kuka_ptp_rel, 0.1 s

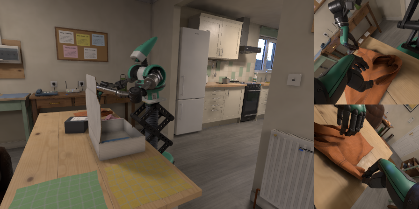R joints 40 57 -44 124 45 -66 30, 472 -155 835, -1 0 -100, 91 42 -1, 0, tips 16 41 125, 22 53 126, 7 52 126, -13 47 122, -28 49 109. L joints 67 33 -58 86 94 -81 -59, 496 55 859, -1 0 -100, 23 97 0, 38, tips 15 -20 124, 21 -73 125, 4 -73 125, -13 -74 122, -28 -76 109. Torso joints 219. Base. Camera 721 1510 1205, -46 -86 -21, -88 46 3

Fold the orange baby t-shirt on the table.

L: PTP_REL {A1 -0.57, A2 -0.18, A3 -0.24, A4 -0.41, A5 -0.45, A6 0.53, A7 -0.83}
L: GRIP(38.1)
